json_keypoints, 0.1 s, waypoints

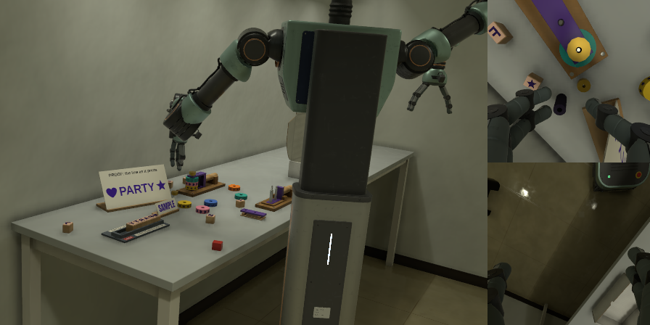R 447 -461 1158, 0 0 -100, 0 100 0, 126, tips 0 -75 146, 12 74 147, -12 74 147. L 456 468 871, 0 4 -100, -94 -33 -2, 38, tips 0 28 145, 12 -27 147, -12 -27 146. Base. Camera -1509 324 1346, 97 -5 -22, -4 -100 8
{"right": {"points": [447.5, -461.3, 1277.8, 447.5, -534.4, 1157.9, 447.4, -388.3, 1157.8], "thumb": [0.0, -74.9, 145.6], "index": [11.5, 73.7, 146.7], "middle": [-11.5, 73.7, 146.7]}, "left": {"points": [455.6, 463.1, 991.3, 428.7, 458.3, 871.0, 483.1, 477.2, 871.9], "thumb": [0.0, 27.8, 145.5], "index": [11.5, -27.2, 147.0], "middle": [-11.5, -26.7, 146.4]}, "base": [0.0, 0.0, 0.000]}

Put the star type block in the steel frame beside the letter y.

{"right": {"points": [447.3, -460.8, 1277.5, 447.4, -533.9, 1157.5, 447.3, -387.8, 1157.5], "index": [11.5, 73.6, 146.8], "middle": [-11.5, 73.6, 146.8]}, "left": {"points": [513.5, 491.6, 959.1, 486.4, 496.1, 838.8, 543.8, 503.3, 840.1], "thumb": [0.0, 28.0, 145.5], "index": [11.5, -28.1, 147.3], "middle": [-11.5, -26.8, 146.4]}, "base": [-0.6, 0.3, 0.000]}
